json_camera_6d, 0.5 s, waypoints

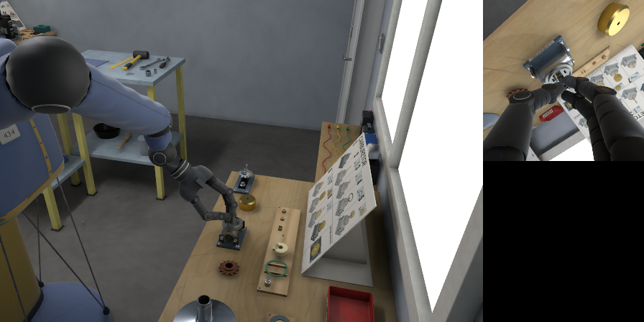R -42 154 1163, 67 67 32, 58 -74 33, 0, tips 0 -10 177, 15 9 178, -15 6 177. Base. Camera 810, 2 -87 -50
{"arm": {"position": [-0.042, 0.154, 1.163], "rotation": [-0.459, 0.033, 0.888, 0.583, -0.743, 0.329], "gripper": 0.000, "thumb": [0.000, -0.010, 0.177], "index": [0.015, 0.009, 0.178], "middle": [-0.015, 0.006, 0.177]}, "base": [0.000, 0.000, 0.000]}

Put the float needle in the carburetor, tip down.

{"arm": {"position": [-0.042, 0.154, 1.163], "rotation": [-0.459, 0.033, 0.888, 0.583, -0.743, 0.329], "gripper": 0.017, "thumb": [0.000, -0.026, 0.177], "index": [0.015, 0.022, 0.178], "middle": [-0.015, 0.021, 0.178]}, "base": [0.000, 0.000, 0.000]}
